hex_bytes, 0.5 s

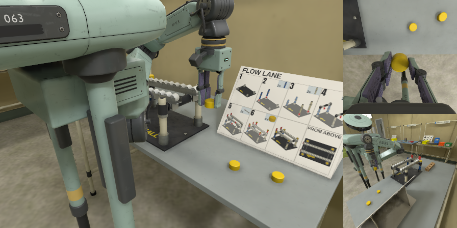R 109 239 613, 1 100 0, 69 -1 -72, 33. Base. Camera 485, -1 42 91, 100 2 0

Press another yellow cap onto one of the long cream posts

7EC216711800800800FCF800800800
